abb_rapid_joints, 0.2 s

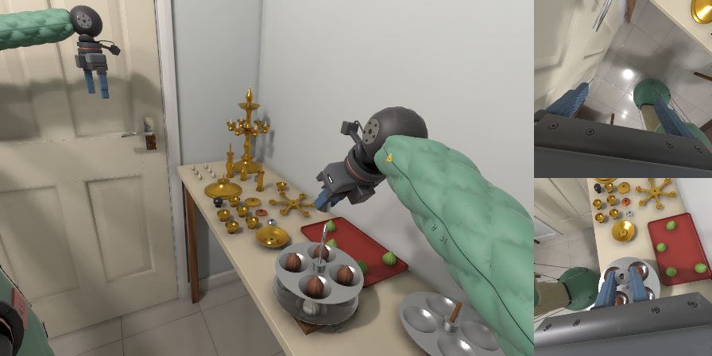R joints 114 71 -90 120 -60 72 -20, 635 -278 246, 19 54 -82, 95 -33 0, 22. L joints 13 116 11 110 124 -102 24, 511 558 358, 0 0 -100, 0 -100 0, 110. Torso joints 493. Base. Camera 161 -530 521, 69 60 -40, 68 -73 6
T_ROB_R: MoveAbsJ [114.0,71.1,-90.4,119.9,-60.3,71.9,-20.2], vmax, fine, tool0;
T_ROB_R: g_MoveTo 21.9;
T_ROB_L: MoveAbsJ [13.2,116.5,11.0,110.4,123.7,-102.1,23.7], vmax, fine, tool0;
T_ROB_L: g_MoveTo 110.0;
Set_torso [493.5];
Set_base [0.0,0.0,0.0];

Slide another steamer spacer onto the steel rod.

T_ROB_R: MoveAbsJ [112.8,73.2,-89.8,120.2,-58.1,73.6,-25.7], vmax, fine, tool0;
T_ROB_R: g_MoveTo 0.4;
T_ROB_L: MoveAbsJ [13.1,116.5,11.0,110.4,123.7,-102.1,23.7], vmax, fine, tool0;
